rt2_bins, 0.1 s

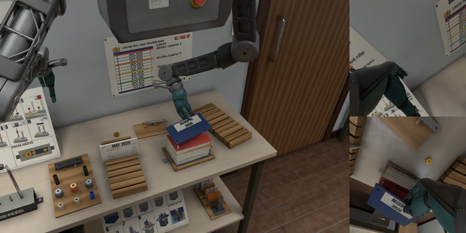R 98 -141 149, -100 -2 -7, 7 -21 -98, 0, tips 15 41 124, 23 53 126, 7 54 125, -10 42 56. L 284 348 295, 0 0 -100, -100 0 0, 96, tips 15 12 123, 21 -106 124, 4 -106 125, -13 -107 122. Base. Camera -777 295 915, 73 -31 -61, -39 -92 0

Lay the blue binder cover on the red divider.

0 128 128 128 128 128 128 255 128 128 128 128 128 128 128 128 128 128 128 128 128 128 128 128 128 128 0 128 128 128 128 128 128 128 128 128 128 128 128 128 128 128
